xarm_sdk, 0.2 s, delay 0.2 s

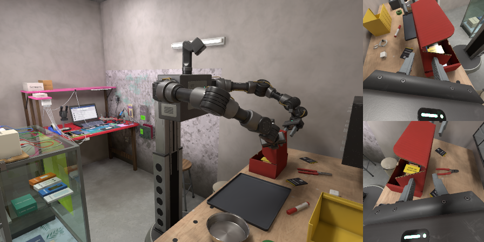R 602 38 199, -2 84 -54, 90 24 36, 45. L 617 275 200, -13 -83 -54, -86 37 -35, 45. Base. Camera 824 -1093 571, -58 78 -23, 80 60 0
right.set_servo_cartesian([601.9, 37.6, 199.1, 146.2, -49.9, 132.2])
right.set_gripper_position(346)
left.set_servo_cartesian([617.5, 275.3, 199.7, -146.9, -49.9, -139.6])
left.set_gripper_position(351)
base.move(0.0, 0.0, 0.0)

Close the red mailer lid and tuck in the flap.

right.set_servo_cartesian([563.9, 49.7, 182.2, 146.1, -49.9, 132.3])
left.set_servo_cartesian([578.0, 270.4, 183.0, -146.9, -50.0, -139.7])
